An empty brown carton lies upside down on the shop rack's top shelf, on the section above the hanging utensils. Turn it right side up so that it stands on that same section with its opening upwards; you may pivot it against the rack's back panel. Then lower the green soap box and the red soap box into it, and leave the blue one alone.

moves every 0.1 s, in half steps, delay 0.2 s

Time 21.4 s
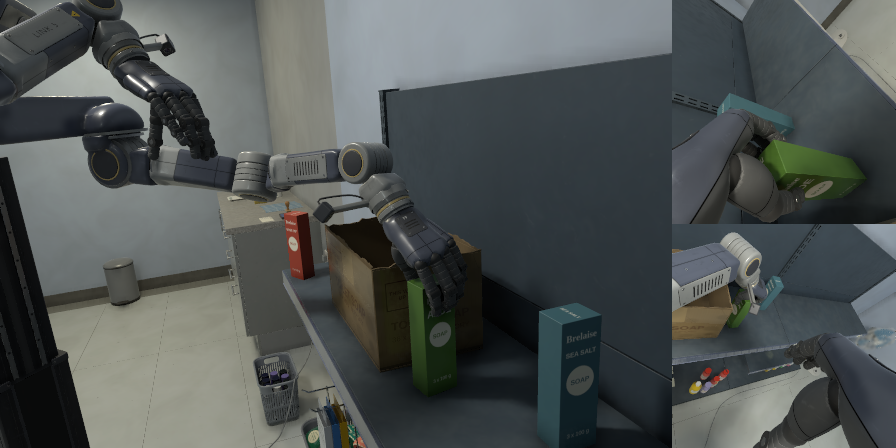C514 R440512427500600500587500452096t515488623i521606624m504606625r487607622l472604602e392492373 L528574413523597509463500593036t515481624i521430625m504430625r487431621l472432610e455532489

hold
Lr501502500
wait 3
L496478500
L492456498
L482432496
L469412495
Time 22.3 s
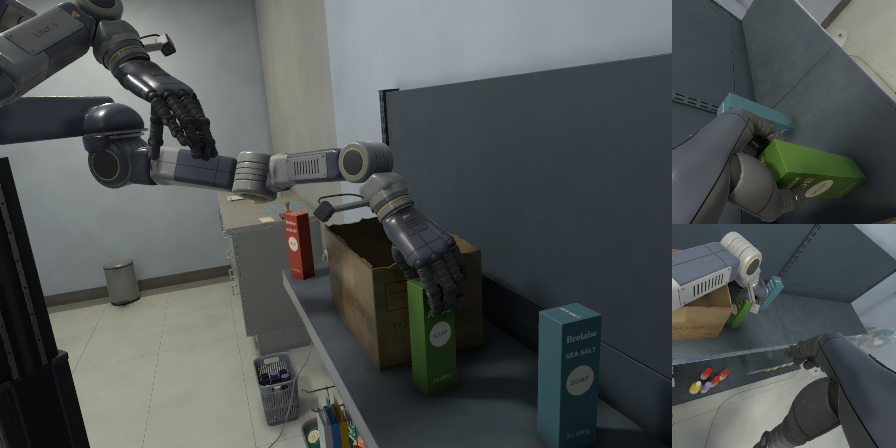C514 R440512427500600500587500451096t515488623i521606624m504606625r487607622l472604602e392492373 L528572413522597509463500593035t516480624i521430625m504430625r488431622l472434610e455530489

L459396492500500500500e505450503
L456390491e504442495
Re501504498 L457388489e501442489
L458388487e496440485
L457390489
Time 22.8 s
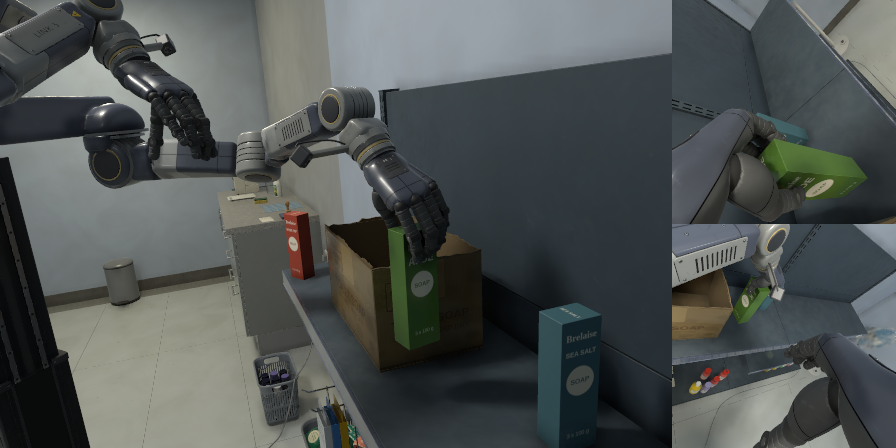C514 R440512428500600500587500452096t515488623i521606624m504606625r487607622l472604602e392491373 L521550412523597509463500593035t516480624i521430625m504430625r488431622l472434610e457520491

L461392500t499484497r500502499
L476406533
L492426569
L510462597e503488561
L526490611e503504570
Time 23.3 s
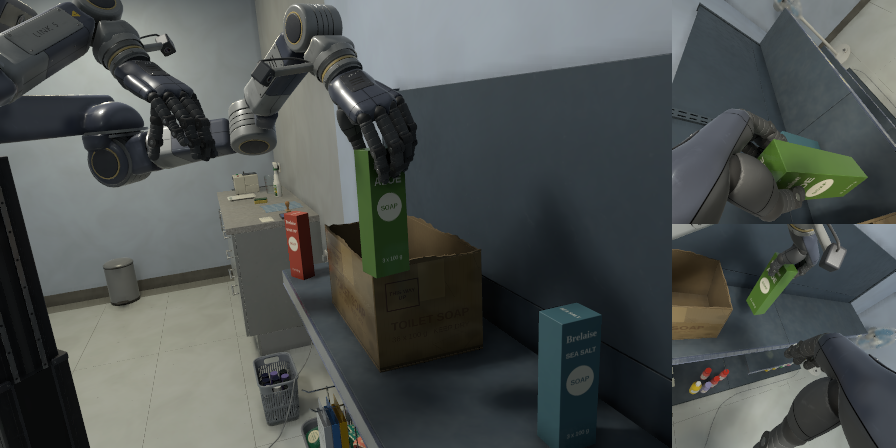C514 R440512427500600500587500451096t515488623i521606624m504606625r487607622l472604602e392491373 L512519414523597509463500593035t516480624i521430625m504430625r488431622l472434610e456505494

L533504614e500516566
L531506609e499512559
L526504596e494512552
L520500582e495504540
L513500563
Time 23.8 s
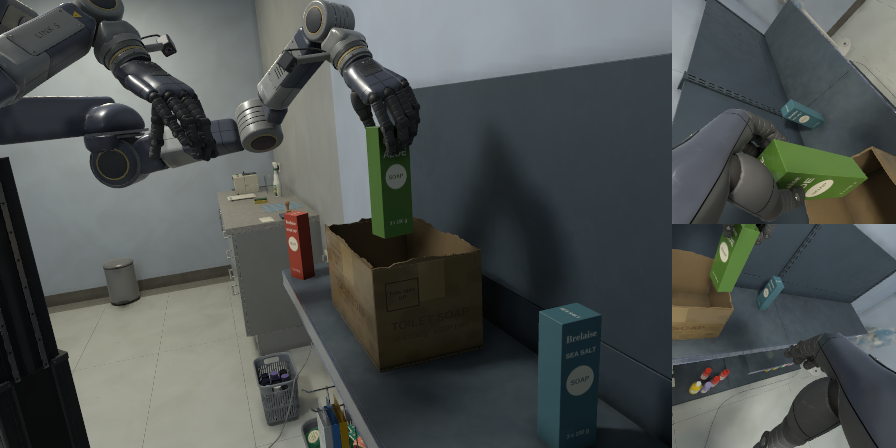C514 R440512428500600500587500452096t515488623i521606624m504606625r487607622l472604602e392492373 L519517442523597509463500593035t516480624i521430625m504430625r488431622l472434610e456507510

L508498541
L500498520
L497496505
hold
hold
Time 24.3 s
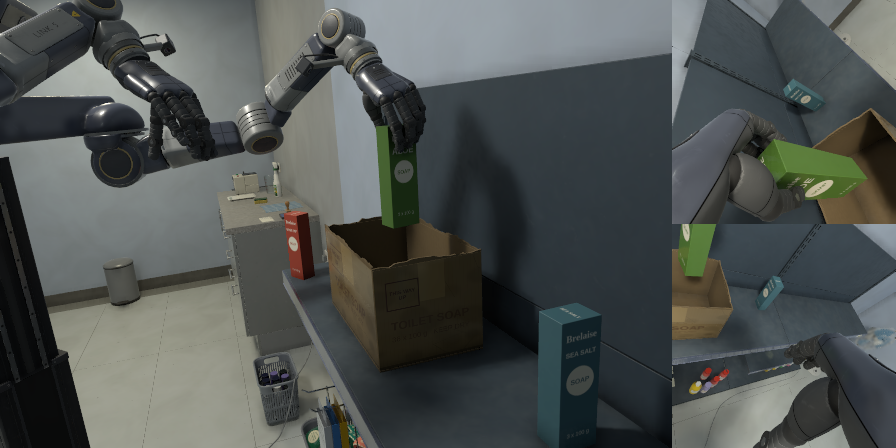C514 R440512427500600500587500451096t515488623i521606624m504606625r487607622l472604602e392492373 L524518457522597509464500593035t516480624i521430625m504430625r488431622l472434610e454508518

hold
hold
L492496498
L492496498
hold
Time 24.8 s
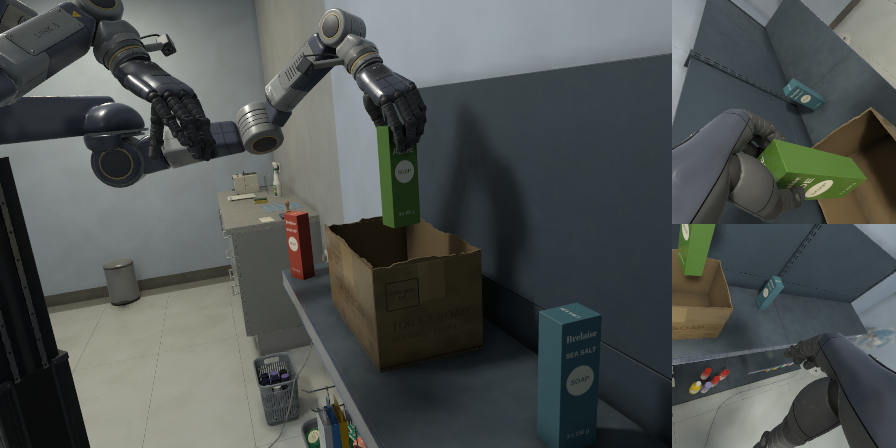C514 R440512427500600500587500452096t515488623i521606624m504606625r487607622l472604602e392492373 L524518457522597509463500593035t516480624i521430625m504430625r488431622l472434610e454508518

hold
L496518498
L496544498
L496574500
Re500500500 L496594500e496560522
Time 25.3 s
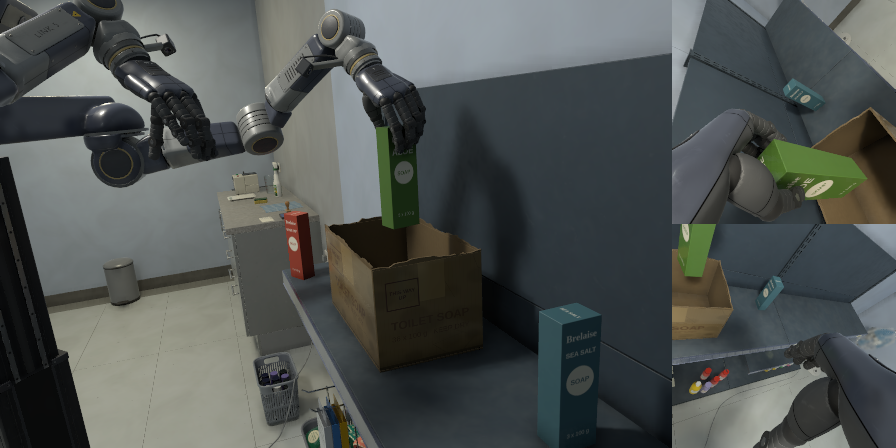C514 R440512427500600500587500452096t515488623i521606624m504606625r487607622l472604602e392492373 L524520457523597509463500593035t516480624i521430625m504430625r488431622l472434610e454510519

L496604500e493564519
L496604500e491564516
L494606499e489566510
L494602499e486564507
L495584497e488548501
